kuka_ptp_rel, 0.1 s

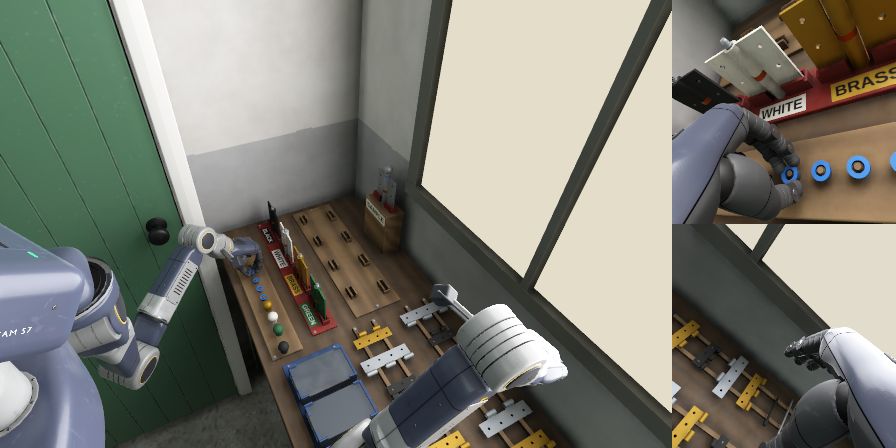R joints -10 68 15 87 -15 -115 -11, 582 -198 1170, 0 0 -100, 100 0 0, 96, tips 15 -12 123, 21 106 124, 4 106 125, -13 107 122, -28 104 102. L joints 81 22 -43 95 28 -74 -18, 434 482 877, 3 1 -100, -96 -28 -3, 12, tips 15 -33 124, 24 -59 126, 7 -61 125, -10 -41 61, -21 -40 55. Torso joints 620. Base. Camera 199 -311 1749, 42 63 -66, 83 -55 0

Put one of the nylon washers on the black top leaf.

L: PTP_REL {A1 -0.60, A2 1.41, A3 0.49, A4 0.78, A5 0.49, A6 -1.69, A7 1.10}
L: GRIP(0.0)
